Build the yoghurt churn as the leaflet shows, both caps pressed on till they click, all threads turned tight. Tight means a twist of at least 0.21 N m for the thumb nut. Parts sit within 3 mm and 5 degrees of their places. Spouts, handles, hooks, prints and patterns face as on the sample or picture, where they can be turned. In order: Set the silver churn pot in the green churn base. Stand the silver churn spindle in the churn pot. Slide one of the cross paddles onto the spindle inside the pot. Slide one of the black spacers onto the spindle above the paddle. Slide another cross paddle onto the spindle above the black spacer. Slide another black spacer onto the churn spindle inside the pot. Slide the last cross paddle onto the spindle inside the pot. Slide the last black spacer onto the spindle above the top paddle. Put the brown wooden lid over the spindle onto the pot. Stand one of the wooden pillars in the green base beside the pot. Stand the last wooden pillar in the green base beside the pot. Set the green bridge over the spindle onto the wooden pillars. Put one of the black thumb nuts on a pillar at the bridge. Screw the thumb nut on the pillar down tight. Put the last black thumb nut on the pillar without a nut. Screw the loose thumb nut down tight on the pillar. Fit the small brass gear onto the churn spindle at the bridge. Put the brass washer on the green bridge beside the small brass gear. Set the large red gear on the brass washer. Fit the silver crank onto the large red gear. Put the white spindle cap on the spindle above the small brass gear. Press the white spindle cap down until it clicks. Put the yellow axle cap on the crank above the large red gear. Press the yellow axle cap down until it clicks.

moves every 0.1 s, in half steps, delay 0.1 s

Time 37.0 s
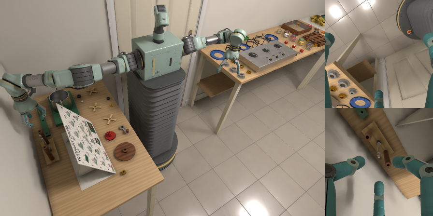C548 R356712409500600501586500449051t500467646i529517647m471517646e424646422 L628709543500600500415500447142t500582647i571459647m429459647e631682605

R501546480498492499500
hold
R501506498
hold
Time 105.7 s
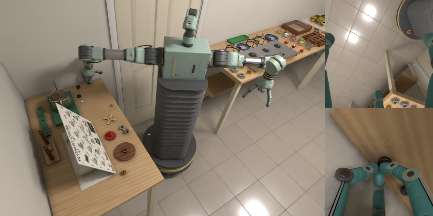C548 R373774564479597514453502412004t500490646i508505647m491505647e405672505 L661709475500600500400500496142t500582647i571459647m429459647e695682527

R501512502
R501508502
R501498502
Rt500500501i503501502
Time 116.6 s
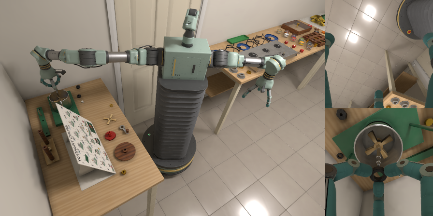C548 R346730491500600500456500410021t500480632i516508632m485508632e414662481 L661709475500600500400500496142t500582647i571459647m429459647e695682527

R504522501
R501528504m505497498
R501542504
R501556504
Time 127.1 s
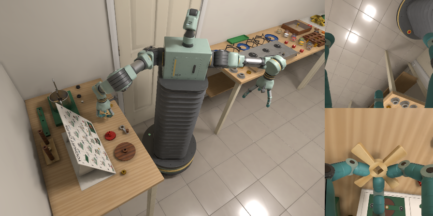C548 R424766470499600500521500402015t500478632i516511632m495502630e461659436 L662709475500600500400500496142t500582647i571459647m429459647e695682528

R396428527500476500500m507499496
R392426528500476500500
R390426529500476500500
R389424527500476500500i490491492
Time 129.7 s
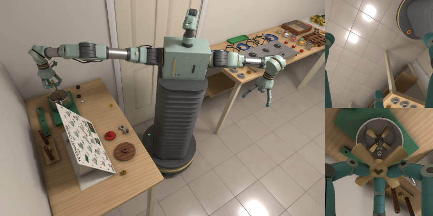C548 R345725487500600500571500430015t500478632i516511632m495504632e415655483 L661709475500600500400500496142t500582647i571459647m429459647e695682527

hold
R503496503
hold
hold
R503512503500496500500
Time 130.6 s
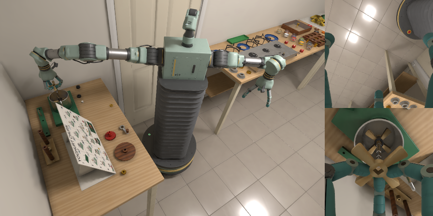C548 R346729488500600500574500433015t500478632i516511632m495504632e415655483 L661709475500600500400500496142t500582647i571459647m429459647e695682527

R503518503
R502518501
R502526501
R502542501
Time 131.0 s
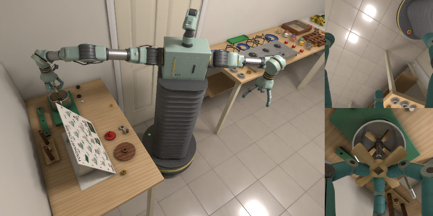C548 R346733488500600500576500435015t500478632i516511632m495504632e414657483 L661709475500600500400500496142t500582647i571459647m429459647e695682527

R501556504e489528505
R501566502
R501568502
R501560502i492494494m504500498
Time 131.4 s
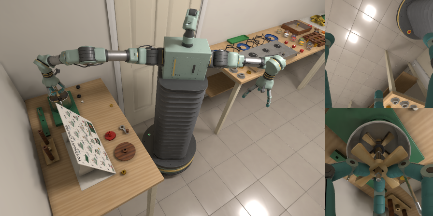C548 R346742488500600500576500435015t500478632i516511632m495504632e413661483 L661709475500600500400500496142t500582647i571459647m429459647e695682527

R501548502
R501530504
R502512501
hold
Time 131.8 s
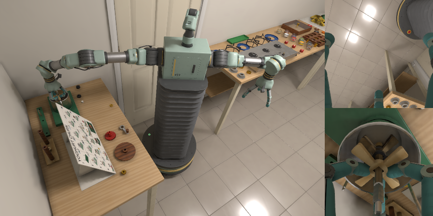C548 R346750488500600500576500435015t500478632i516511632m495504632e412666484 L661709475500600500400500496142t500582647i571459647m429459647e695682527

hold
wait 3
R501498502
R501502502
R501506502
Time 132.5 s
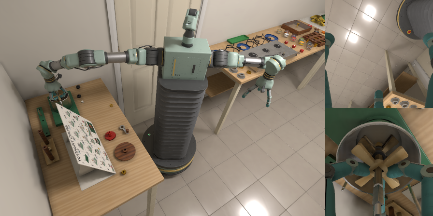C548 R346750488500600500576500435015t500478632i516511632m495504632e412666484 L661709475500600500400500496142t500582647i571459647m429459647e695682527

R501510504
R501512504
R501510504
hold
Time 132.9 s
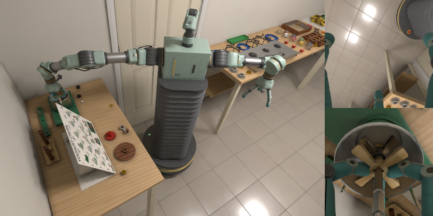C548 R346753488500600500576500435015t500478632i516511632m495504632e411668484 L661709475500600500400500496142t500582647i571459647m429459647e695682527

hold
R502498501
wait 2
Rt500503498i495497497m503500499
Rt500501500i499499500m501500500
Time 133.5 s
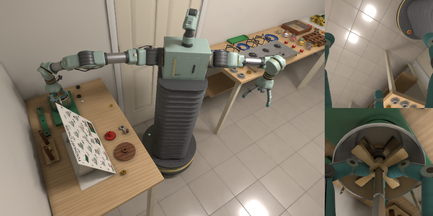C548 R346753488500600500576500435015t500478632i516511632m495504632e411668484 L661709475500600500400500496142t500582647i571459647m429459647e695682527

Rt500499500i501500500m499501500
Rt500497500i502501500m498501500
Rt500496499i503501499m496502499
Rt500496500i503502500m496502500
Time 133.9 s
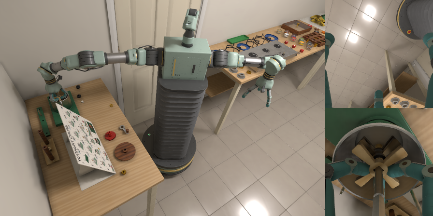C548 R346753488500600500576500435019t500476632i517512632m494504632e411668484 L661709475500600500400500496142t500582647i571459647m429459647e695682527

Rt500498500i503501500
Rt500501500i499500500
Rt500503500i498499500
Rm498502501
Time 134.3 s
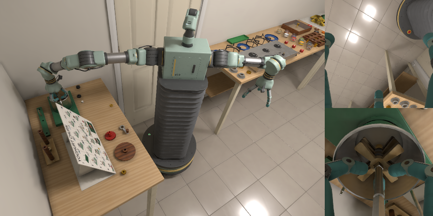C548 R346753488500600500576500435024t500474632i519513632m492505631e411668484 L661709475500600500400500496142t500582647i571459647m429459647e695682527

hold
hold
Rm497502501
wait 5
Rm498502502
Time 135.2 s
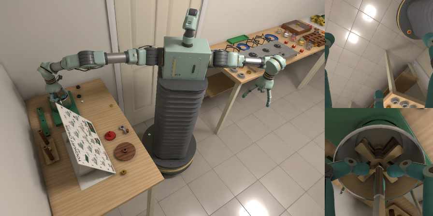C548 R346753488500600500576500435022t500476632i518512632m491506631e411668484 L661709475500600500400500496142t500582647i571459647m429459647e695682527

hold
hold
hold
Rm498501501
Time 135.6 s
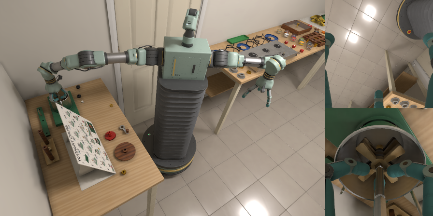C548 R346753488500600500576500435022t500476632i518512632m490507632e411668484 L661709475500600500400500496142t500582647i571459647m429459647e695682527

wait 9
Rm499501501
hold
hold
hold
hold
hold
hold
hold
hold
Rm499501500
hold
hold
Rm498501501
hold
hold
hold
hold
hold
hold
hold
R501490502
R501472502
R502444501
R502412501i501500500m496502500
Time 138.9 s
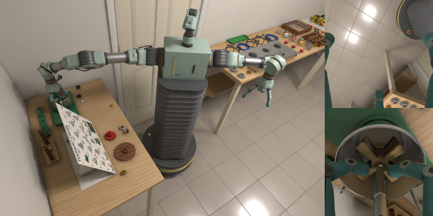C548 R346752488500600500576500435023t500476632i518512632m490507632e411668484 L661709475500600500400500496142t500582647i571459647m429459647e695682527

R502386501t500501500i501499500m492504500
R503372503m492504500
R503376503i501499500
R501398504
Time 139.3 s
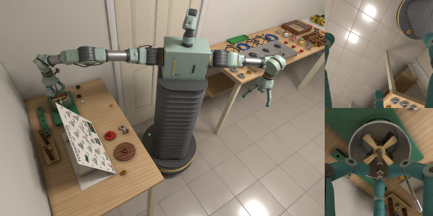C548 R346737488500600500576500436027t500477632i518512632m484510632e414659483 L661709475500600500400500496142t500582647i571459647m429459647e695682527

R501426502
R501458504i501500501
hold
hold
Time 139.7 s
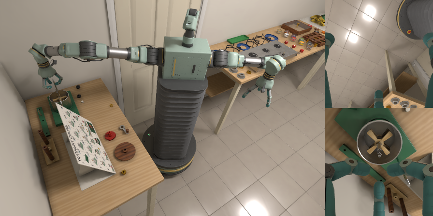C548 R346723488500600500576500435029t500477632i519511632m481511633e415652483 L661709475500600500400500496142t500582647i571459647m429459647e695682527

hold
Rt500505501i497498501m503498501
Rt500504504m495502503
Ri497498501m493504503
Rt500504504i497498501m493504503
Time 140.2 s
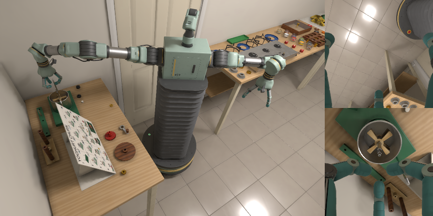C548 R346722488500600500576500435025t500480633i518510634m481511634e415652483 L661709475500600500400500496142t500582647i571459647m429459647e695682527

Rt500504504i497498501m493504503
Rt500504503i496498501m493504503
Rt500505502m493504503
Rt500507500i496498501m492504502
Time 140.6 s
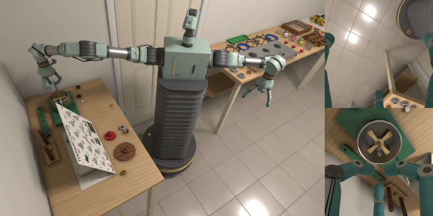C548 R346722488500600500576500435027t500484639i515508635m473516637e415652483 L661709475500600500400500496142t500582647i571459647m429459647e695682527

Rt500508499m494504502
Rt500508498i496498501m495503502
Rt500509497i496498501
Rm497502502
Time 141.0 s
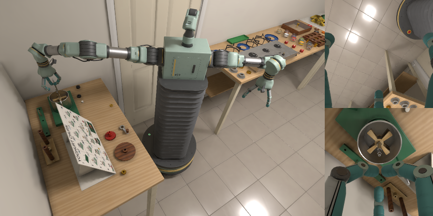C548 R346722488500600500576500435025t500492638i511506636m465520640e415652483 L661709475500600500400500496142t500582647i571459647m429459647e695682527

Ri497498501m497502502
Rt500502499i497497500
R501496512500504500500i497497500m497502501
R500496533502510499500t500502500i497497501m497502502e495494514
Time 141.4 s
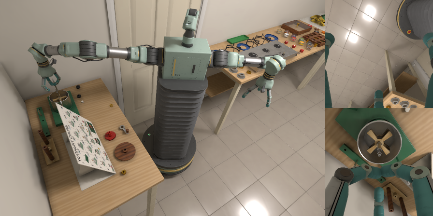C548 R346722488500600500576500435023t500497638i509506638m461523643e415652483 L661709475500600500400500496142t500582647i571459647m429459647e695682527

R500498564502520499500t500501500
R501498597504530501500t500500502i497497500m497501501
R500498620504538501500t500498504i497497500m497501501
R500498632507542502500i497497500m497502501
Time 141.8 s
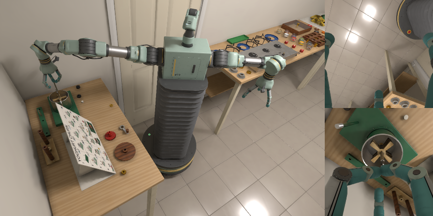C548 R346722498500600501568501427026t500496640i508505640m458524644e414651486 L661709475500600500400500496142t500582647i571459647m429459647e695682527

R500498634507542502500t500497504i496498500
R500500634507542502500t500497503i496498500m497502501
R501502630505542503500t500497503i496498500
R500506624505542503500t500498502i497498500m497501501
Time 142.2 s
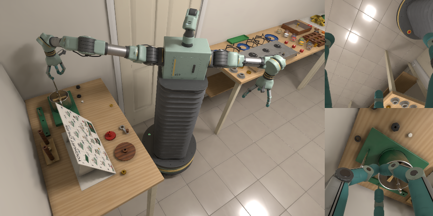C548 R346723520500600505549504413030t500492645i507504642m455526645e412652493 L661709475500600500400500496142t500582647i571459647m429459647e695682527

R501520605505540503500i498499501m497501501
R499540577505538503500t500499501i500500501
R502568545505536503500i500500502m498502501
R502596522505538505500i501501502m498502501
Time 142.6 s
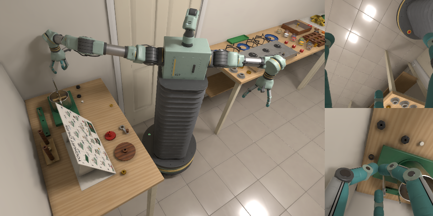C548 R346727536500600507528507404033t500490647i506504644m452528646e408657501 L661709475500600500400500496142t500582647i571459647m429459647e695682527

R503616510505540505500i501501502m498502501
R501626504505542505500i502501502m497501501
R501624502505540505500m497501501
R501618502505538505500m497502501
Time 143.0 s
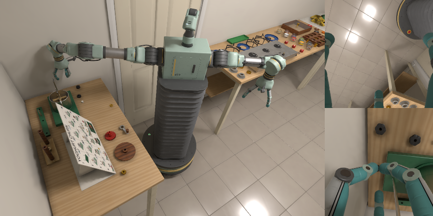C548 R346746538500599511506511401037t500490647i508505646m449530648e406665502 L661709475500600500400500496142t500582647i571459647m429459647e695682527

R501602502503532505500m497502500
R502582501502524506500m496502500
R502556499501514504500m496502500
R502530499
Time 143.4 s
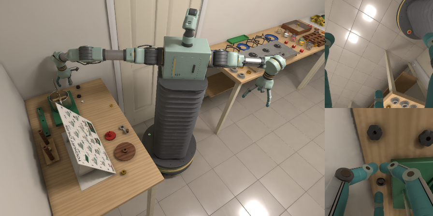C548 R346762538499599513488513401040t500490647i509505647m445532648e405674505 L661709475500600500400500496142t500582647i571459647m429459647e695682527

Rm497502500
Rm497502500
hold
Rm497502500
R501498502m497502500
R501506502
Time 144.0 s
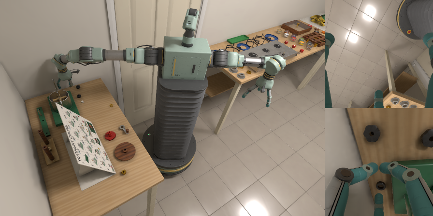C548 R346765538499599513487513402044t500490647i509505647m440535648e405676506 L661709475500600500400500496142t500582647i571459647m429459647e695682527

R502516501m497501500
R503528503m497501500
R503534503m497502500
R503532503m497502500
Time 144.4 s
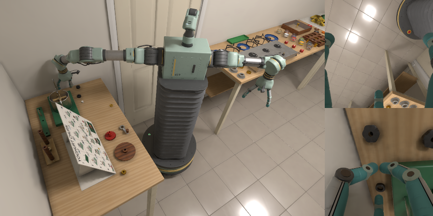C548 R346768538499599513487513402047t500490647i509505647m436537648e404677508 L661709475500600500400500496142t500582647i571459647m429459647e695682527

R501524502m497502499
R501514502m496502499
Rm496502499
hold
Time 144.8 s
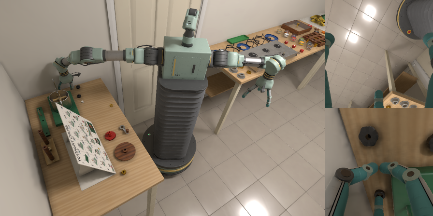C548 R346773538499599513487513402049t500490647i509505647m433539648e404679510 L661709475500600500400500496142t500582647i571459647m429459647e695682527

hold
R502504501m499501500
R501510502
R501512502
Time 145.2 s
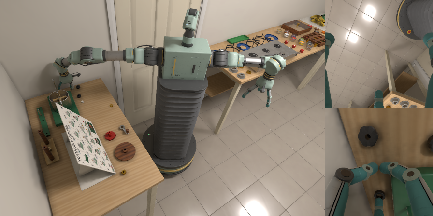C548 R346773538499599513487513402052t500490647i509505647m429541647e404680511 L661709475500600500400500496142t500582647i571459647m429459647e695682527

R502508501500502500500
R506502498501508502500
R513502495499516502500m500500499
R520502491499526502500m500500499
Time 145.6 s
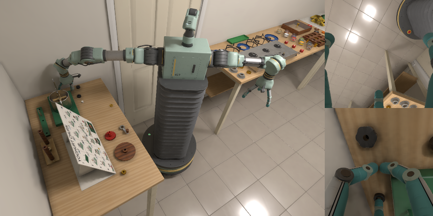C548 R346775538498599513485513402054t500490647i509505647m427542646e404680512 L661709475500600500400500496142t500582647i571459647m429459647e695682527

R526502489499534502500m499500499
R527502487499538504500m502498501
R530500488499540504500m505497502
R530500488500540506500m504498502e504478474
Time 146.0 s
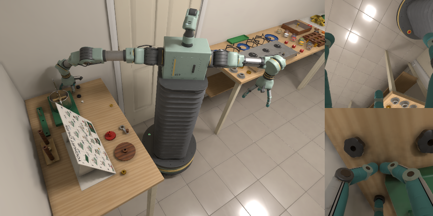C548 R350776535499599513467512406054t500490647i509505647m427542645e404678508 L661709475500600500400500496142t500582647i571459647m429459647e695682527

R530500490499538504500
R534500495499534504500m500500501
R536500505501526502500m499501500
R543498515
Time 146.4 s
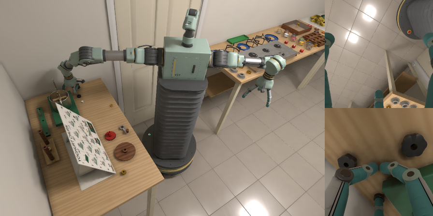C548 R355776534498599513448510415052t500490647i509505647m429541647e405675504 L661709475500600500400500496142t500582647i571459647m429459647e695682527

R547498521m499501499
R549498520
R550498516500502500500
R550498508500504500500
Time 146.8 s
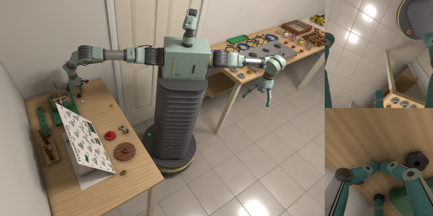C548 R362776536499599513444510418053t500490647i509505647m428541646e406671501 L661709475500600500400500496142t500582647i571459647m429459647e695682527

R552498503500506500500
R553496496500502500500m501499501
R555496496500496500500
R555496496499488498500
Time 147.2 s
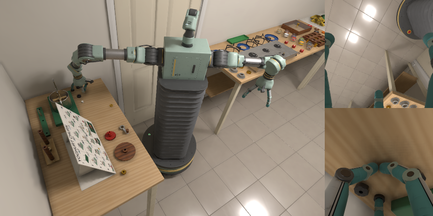C548 R370776537499599513442510419053t500490647i508505647m428541646e407667498 L661709475500600500400500496142t500582647i571459647m429459647e695682527

R555496498499484498500
R554496500499482498500
R553496505499482498500
R550496510501484498500
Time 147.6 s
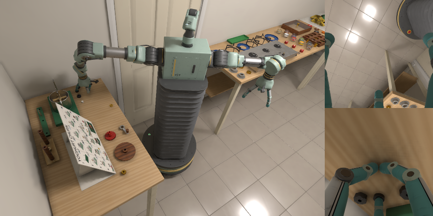C548 R379776536498599513449510414052t500490647i508505647m429541647e408662497 L661709475500600500400500496142t500582647i571459647m429459647e695682527

R545496515501484496500
R538496517501486498500
R529498515499488498500
R518494512
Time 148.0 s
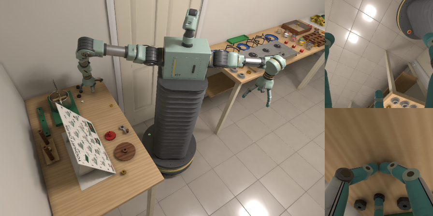C548 R386776538499599514457512410052t500490647i508505647m429541647e408658499 L661709475500600500400500496142t500582647i571459647m429459647e695682527

R508490508
R503478503
R501472502
R502476501
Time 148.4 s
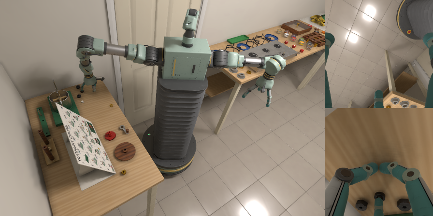C548 R387774539498599513459511409052t500490647i508505647m429541647e409656500 L661709475500600500400500496142t500582647i571459647m429459647e695682527

hold
R502494501
hold
hold
hold
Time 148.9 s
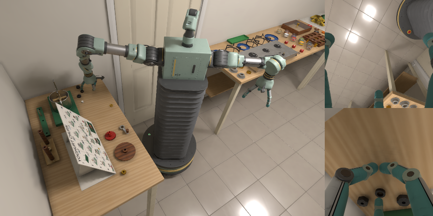C548 R388772539499599513459512409052t500490647i508505647m429541647e409654499 L661709475500600500400500496142t500582647i571459647m429459647e695682527

hold
R499498502
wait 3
R498494501500498500500t500489500i507504495m503498500
R494490502498498499500t500481495i515509486m510494500
R488486501498496499500t500481488
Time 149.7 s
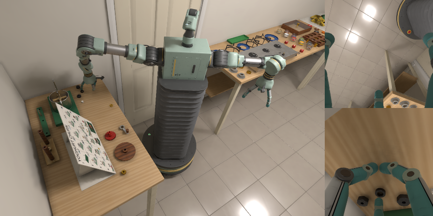C548 R387772539499599513459512409053t500488647i509505646m430540647e409655499 L661709475500600500400500496142t500582647i571459647m429459647e695682527

R484484500496496499500t500487486m509495499
R477484500496494499500t500495490m508495499
R471486499494494500500t500501496m509495499
R467488500494492500500t500503499m510495500
